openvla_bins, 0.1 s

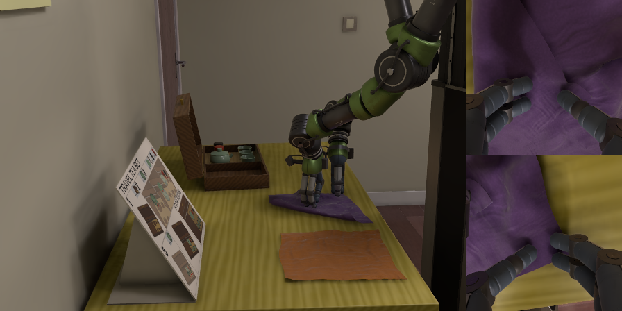R 319 107 1779, 3 97 23, 17 -23 96, 13, tips 0 -16 145, 12 14 147, -12 15 147. L 235 131 1705, 3 96 28, 51 -26 82, 25, tips 0 22 145, 12 -20 146, -12 -20 146. Base. Camera 619, -3 -96 -27

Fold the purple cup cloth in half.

128 128 128 128 128 128 36 128 128 128 128 128 128 128 128 128 127 129 127 128 128 128 84 128 128 128 128 127 128 128 127 128 128 128 128
